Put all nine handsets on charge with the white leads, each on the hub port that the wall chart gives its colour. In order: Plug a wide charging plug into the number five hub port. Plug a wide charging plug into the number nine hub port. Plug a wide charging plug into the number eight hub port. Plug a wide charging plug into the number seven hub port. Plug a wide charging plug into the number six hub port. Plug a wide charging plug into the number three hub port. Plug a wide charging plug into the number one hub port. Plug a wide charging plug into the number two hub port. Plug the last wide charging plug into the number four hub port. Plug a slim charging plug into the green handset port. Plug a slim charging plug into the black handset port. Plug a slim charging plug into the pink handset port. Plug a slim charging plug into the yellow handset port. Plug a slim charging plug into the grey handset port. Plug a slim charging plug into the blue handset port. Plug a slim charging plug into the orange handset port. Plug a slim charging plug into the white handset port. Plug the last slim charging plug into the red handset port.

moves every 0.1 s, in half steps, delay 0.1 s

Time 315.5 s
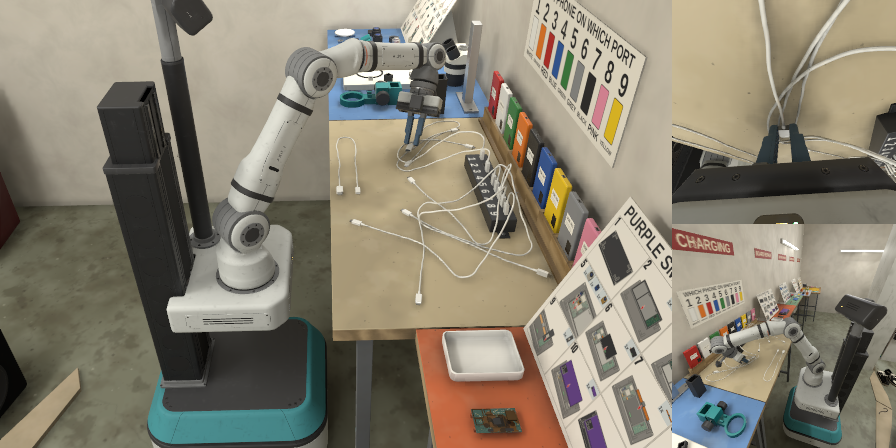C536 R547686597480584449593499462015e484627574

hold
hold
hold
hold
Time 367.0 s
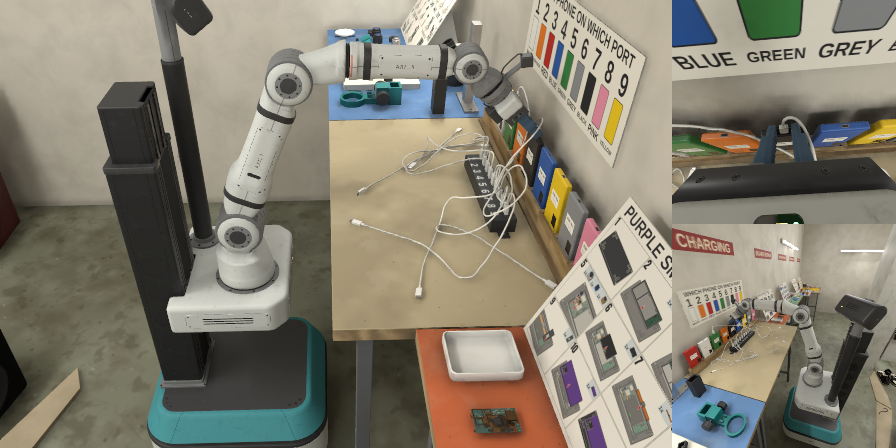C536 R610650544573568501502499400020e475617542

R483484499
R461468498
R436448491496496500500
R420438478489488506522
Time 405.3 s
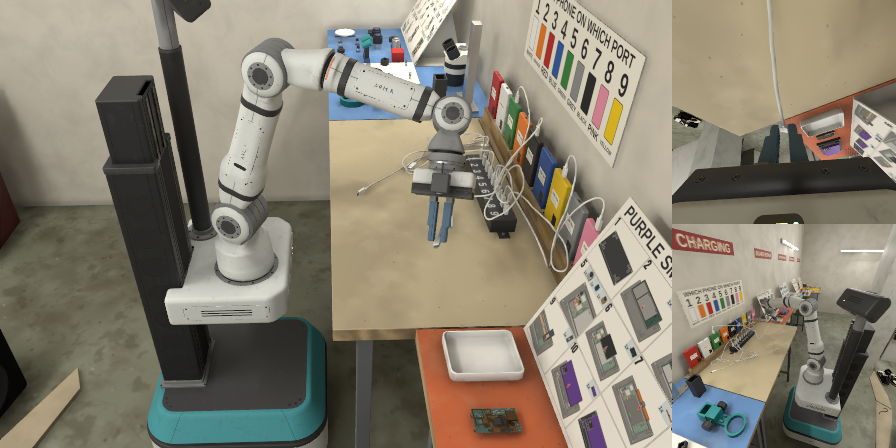C536 R547666468490584446593488464012e467607532

R545442522536528463500
R548444521536526463500
R554450517536526463500
R557456514534528463500
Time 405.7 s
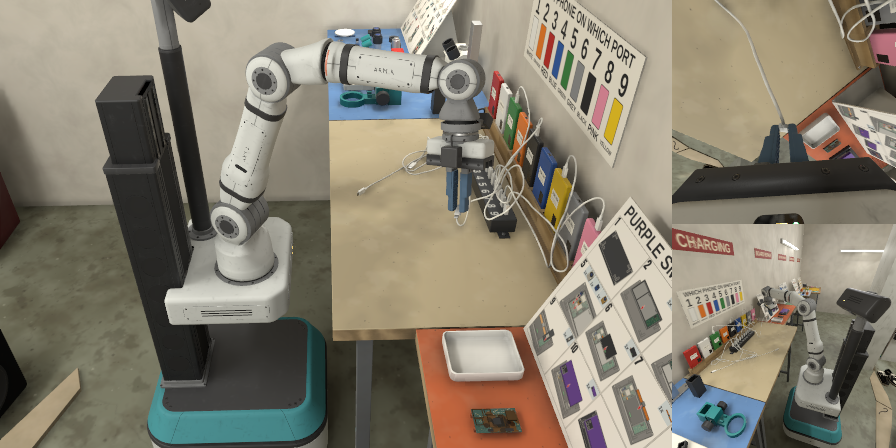C536 R557652474506596471578478442012e470609528

R562462512534528463500
R564466509536526463500
R568474504536526463500
R570480500535528461500
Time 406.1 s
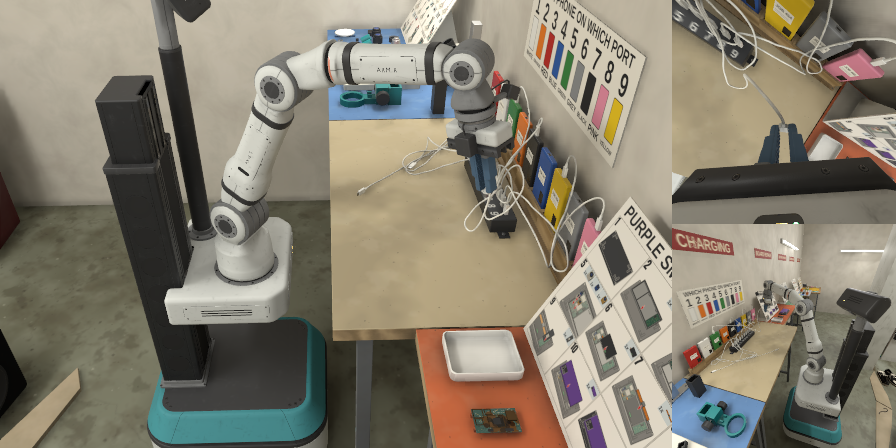C536 R570644477528596493558478422012e475612523

R572486501535528461500
R574490500536526463500
R589496498533526464500
R602500497531524465500
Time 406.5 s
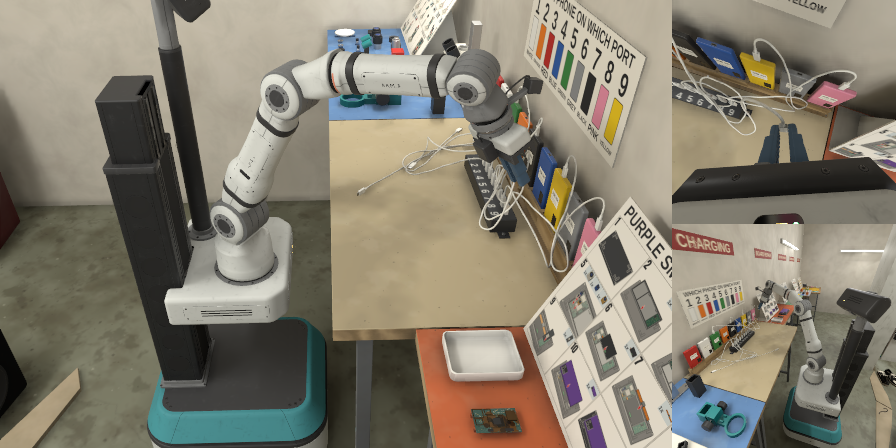C536 R588640477555583511534490406012e479615517

R603510500522518475500
R594520500513510486500
R569526502505504494500
R541528501
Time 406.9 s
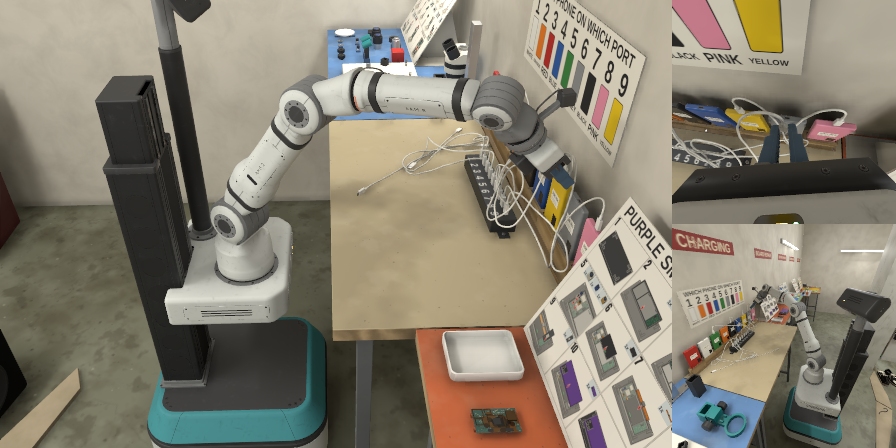C536 R606641477568572516523500403012e488621513

R517516501
R506506501
hold
hold
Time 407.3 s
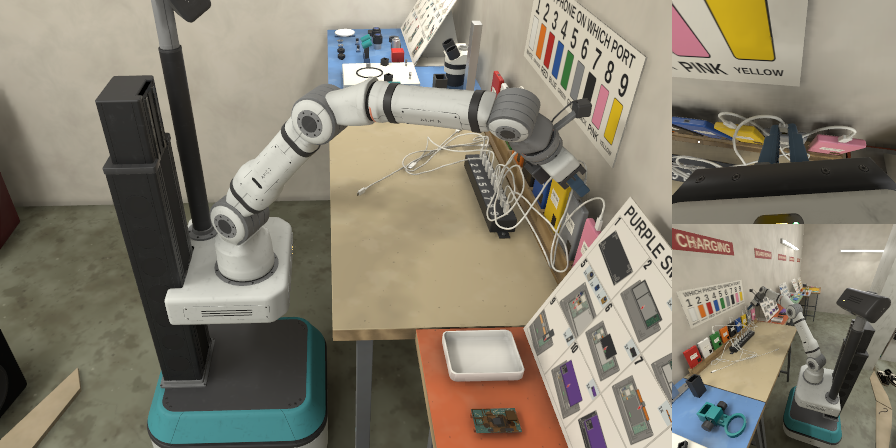C536 R612645477569571516522500403012e492624512

hold
R500504500
R500510500
R500512500
R498510499
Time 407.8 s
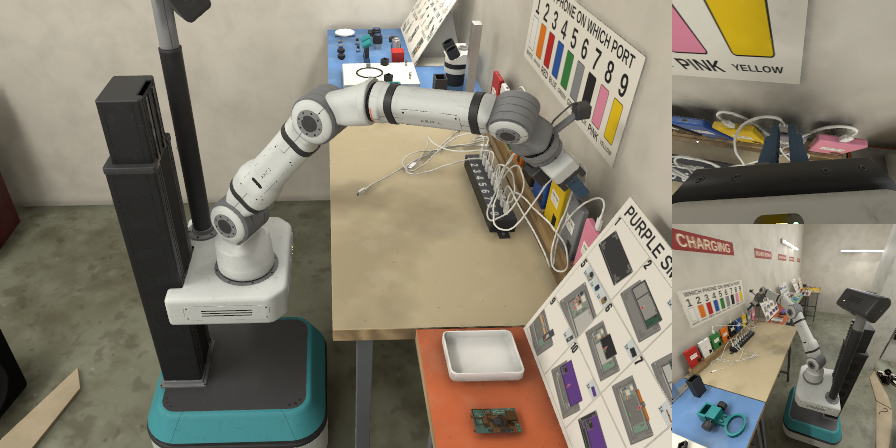C536 R612646477569571516522500403012e492624512

R498512499
R500512500
R499512502
R500516500
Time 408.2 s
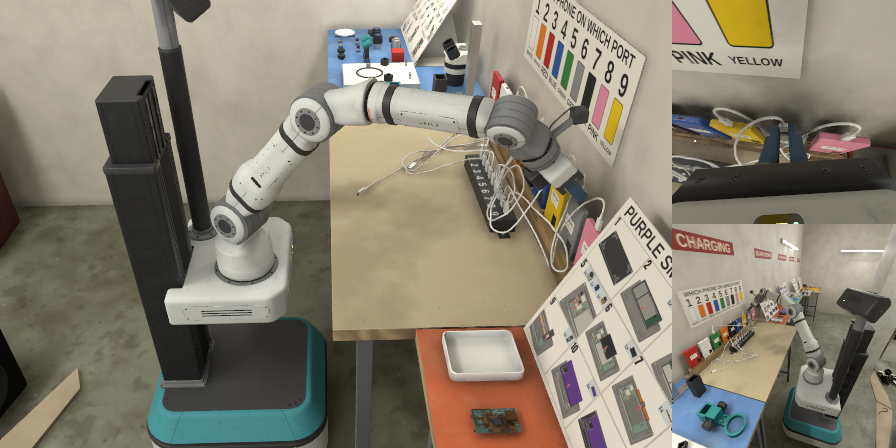C536 R612648477569571515522500402011e491623512

R502516501
R502516501
hold
hold
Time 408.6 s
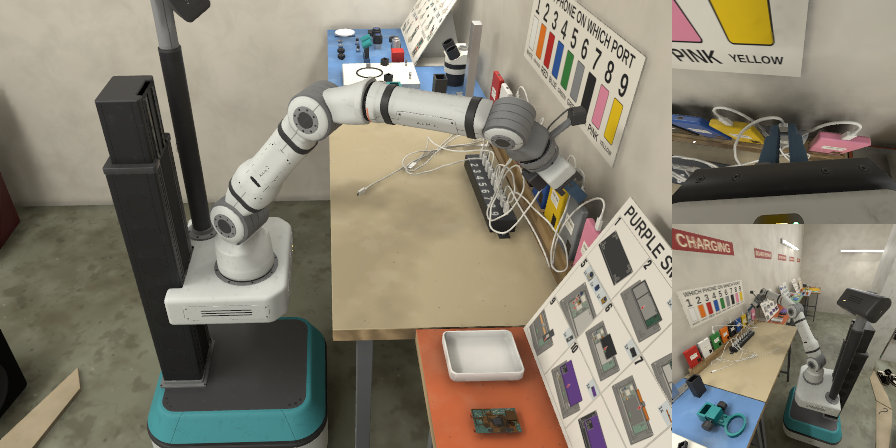C536 R611648477570570515522499402011e490622513

hold
R502518501
R502524501
R502528501
R504534502
R503502499501500503500
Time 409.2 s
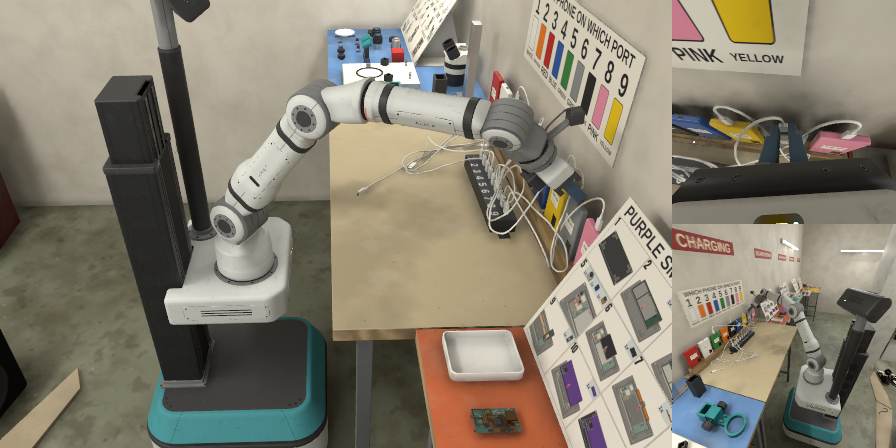C536 R611648477571569515522499402011e490622513

hold
R503502499500498504500
R500502500
hold
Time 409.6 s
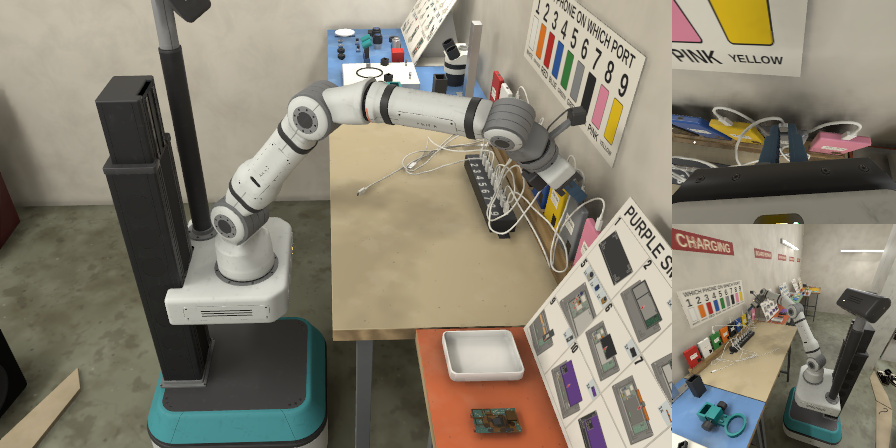C536 R611648477570570515522499402011e490622513

hold
R500506500500500504500
R500510500500500509500
R502514501499500513500
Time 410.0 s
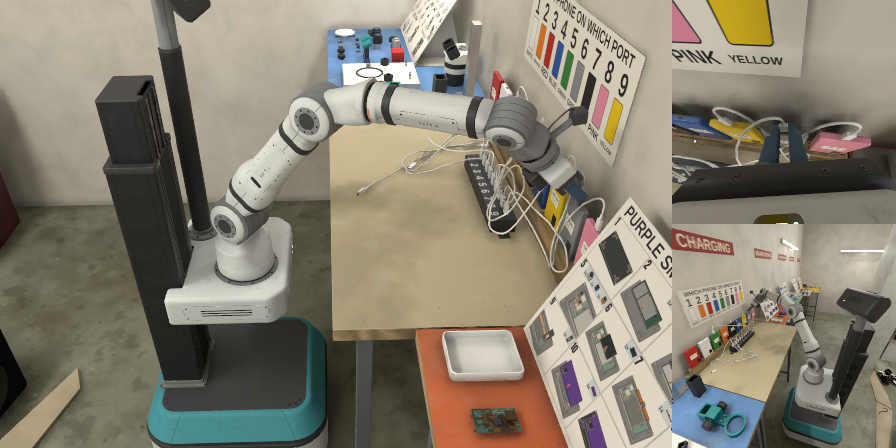C536 R611648477569571515522500402011e491623513

R502518501501500513500
R502520501501500513500
R502522501500500515500
R504522500500498515500
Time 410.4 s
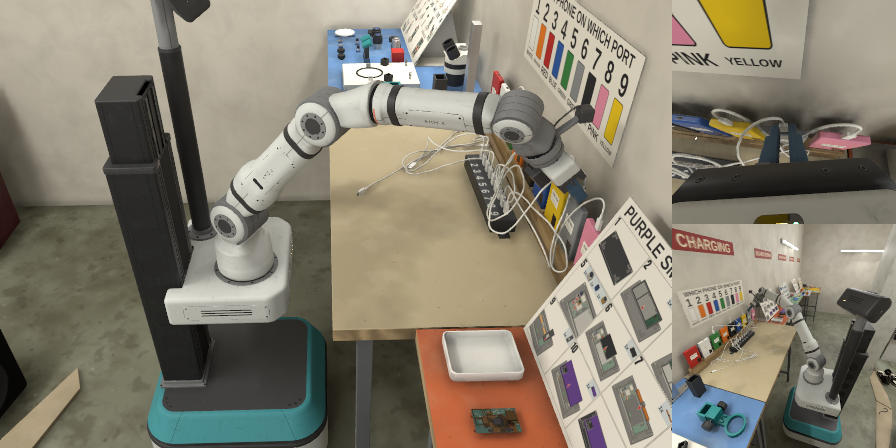C536 R612648477565575514521500402011e494625512

R503522499501498512500
R503524499
hold
hold
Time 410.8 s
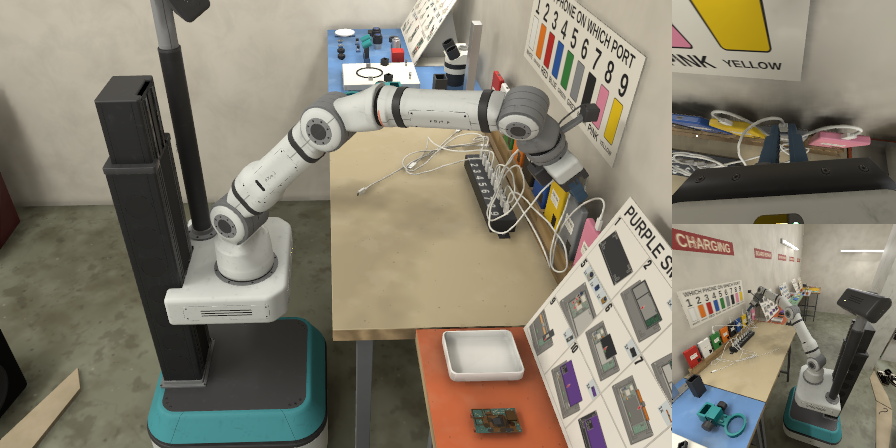C536 R612648477562577515522501402011e496627511

R502524501501500503500
R502522501501498498500
R500522500501498492500
R500522500502498490500
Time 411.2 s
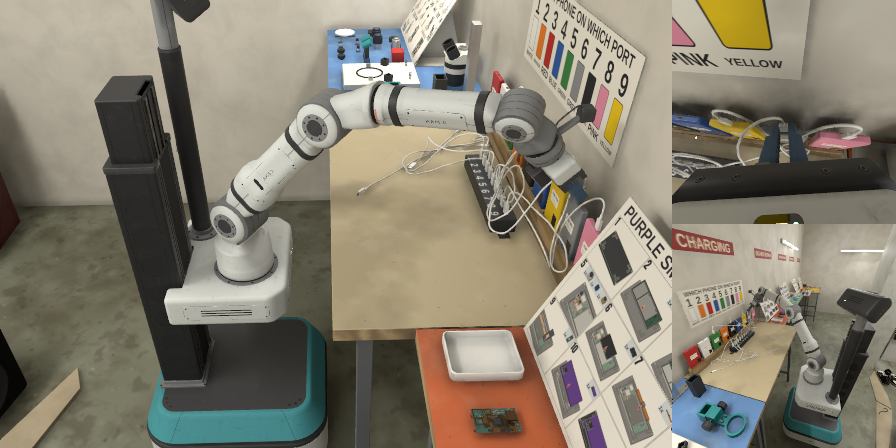C536 R612648477565575515522500402011e495626511

R500520500502498490500
R502518501501498492500
R502518501499500493500
R502518501499500493500
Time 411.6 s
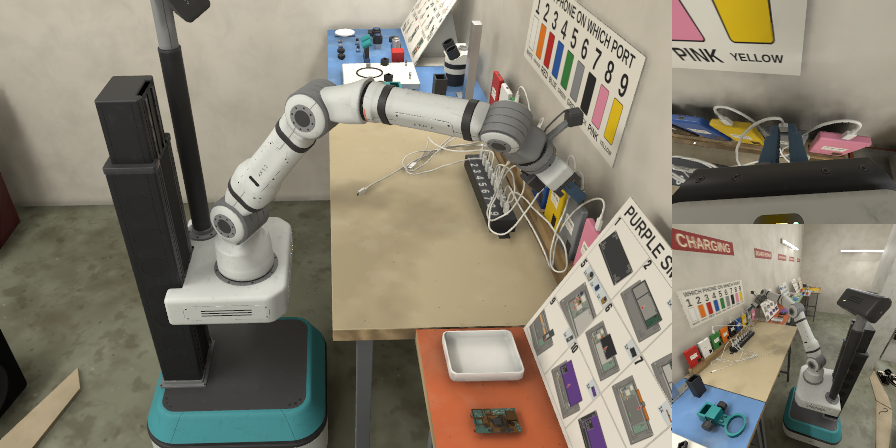C536 R611648477573567516522499402011e489622513

R502518501501498494500
R502518501500498496500
R502518501501498498500
hold
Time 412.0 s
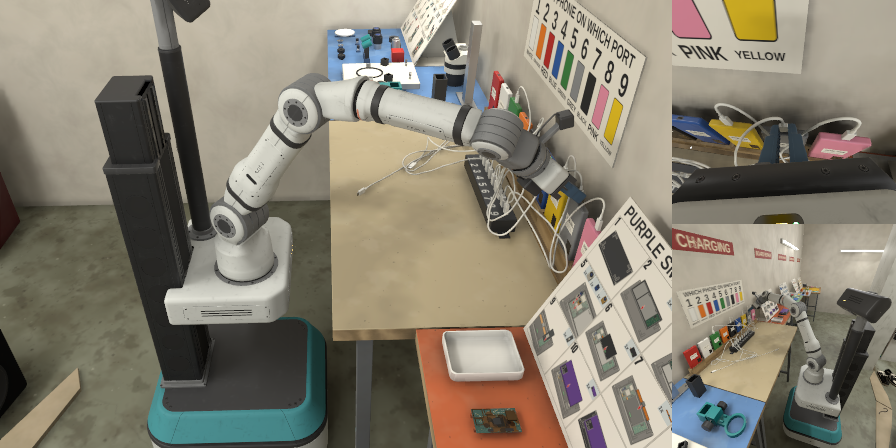C536 R611648477578561515522497402011e486619514

hold
R502520501500500504500
hold
hold
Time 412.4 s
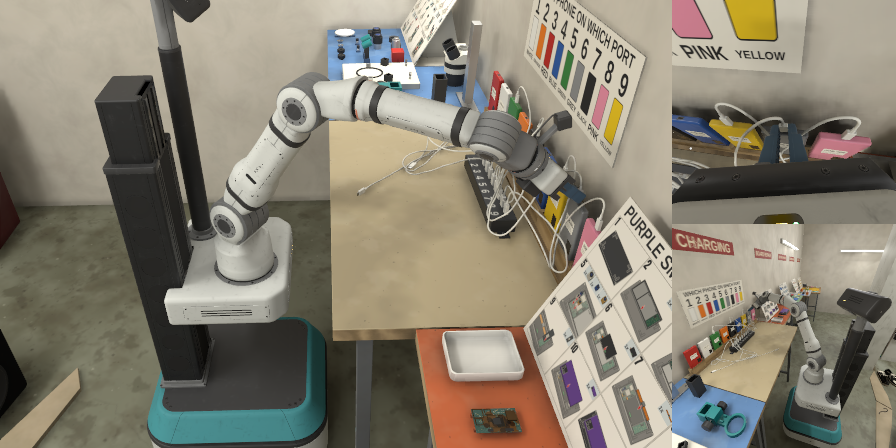C536 R611648477578560515521497402011e485619515

hold
R502510501
R502502501
R502500501
hold
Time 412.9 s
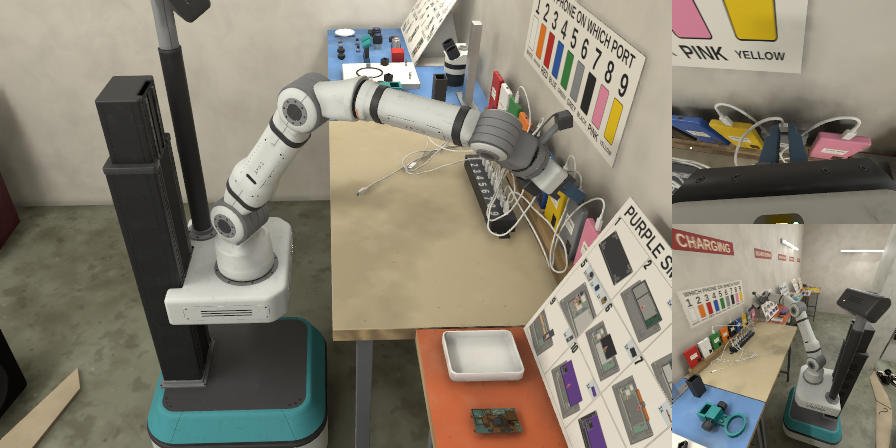C536 R611648477577562515522497402011e486619514

hold
R502492501499498506500
R504486502499498513500
R504484500500500515500
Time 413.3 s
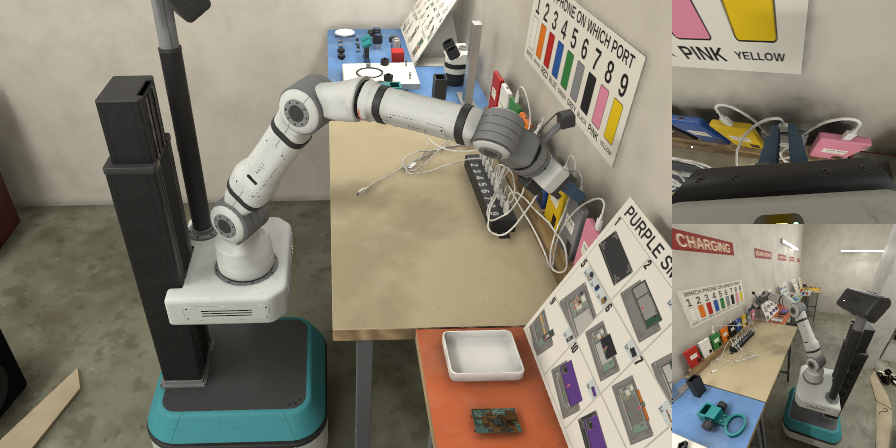C536 R611647477575564516523498403011e488621513

R503486499500502515500
R500492500500500509500
hold
R498498499500500500500
